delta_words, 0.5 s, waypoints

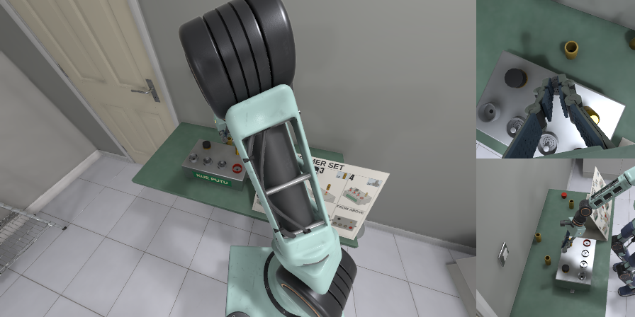R -66 512 585, -16 90 40, 93 0 37, 10. Camera 704, 0 76 65, 100 0 0

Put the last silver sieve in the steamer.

R left 111 down 13 near 59 ccw 11 close 10
